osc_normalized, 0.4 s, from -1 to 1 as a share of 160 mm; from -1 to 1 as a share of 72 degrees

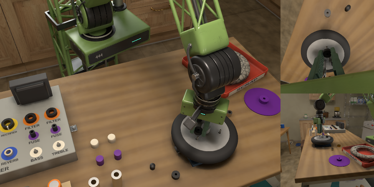R 814 -91 95, 0 0 -100, -83 -56 0, 21. Base. Camera 1107 -507 769, -55 40 -73, 58 81 0

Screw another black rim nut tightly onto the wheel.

[0.008, 0.010, -0.038, -0.002, 0.002, 0.419, 1.00, 0.000, 0.000, 0.000]
